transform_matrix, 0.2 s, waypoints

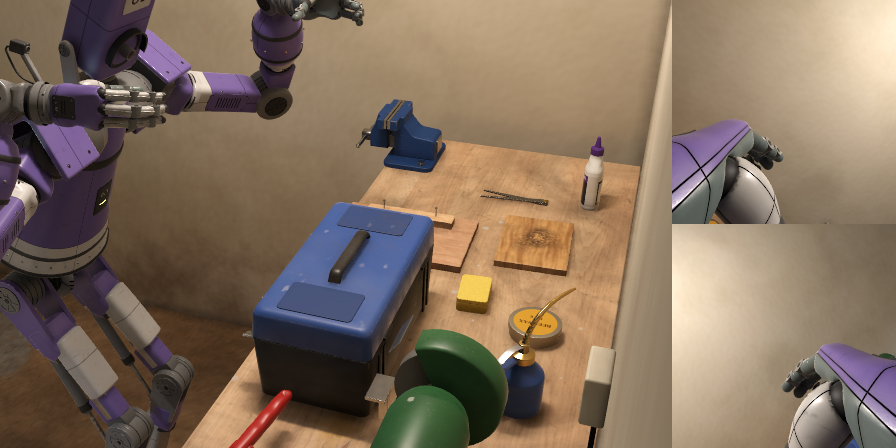R 369 -278 511, 61 77 -17, 79 -59 15, 84, tips 15 -1 125, 21 96 126, 4 99 125, -12 98 122. L 477 212 509, 39 -92 -5, -92 -38 -11, 96, tips 15 12 123, 21 -106 124, 4 -106 125, -13 -107 122. Camera 1086 -1348 1008, -31 81 -50, 94 35 -2
right matrix: -0.019 0.790 0.612 0.369 0.225 -0.593 0.773 -0.278 0.974 0.153 -0.166 0.511; gripper: 0.084; thumb: 0.015 -0.001 0.125; index: 0.021 0.096 0.126; middle: 0.004 0.099 0.125; ring: -0.012 0.098 0.122
left matrix: -0.082 -0.917 0.390 0.477 -0.086 -0.383 -0.920 0.212 0.993 -0.109 -0.047 0.509; gripper: 0.096; thumb: 0.015 0.012 0.123; index: 0.021 -0.106 0.124; middle: 0.004 -0.106 0.125; ring: -0.013 -0.107 0.122

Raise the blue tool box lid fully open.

right matrix: -0.177 0.781 0.599 0.431 0.449 -0.478 0.755 -0.249 0.876 0.402 -0.266 0.444; gripper: 0.086; thumb: 0.015 -0.004 0.124; index: 0.021 0.097 0.126; middle: 0.004 0.098 0.125
left matrix: -0.083 -0.917 0.390 0.476 -0.085 -0.383 -0.920 0.212 0.993 -0.110 -0.047 0.509
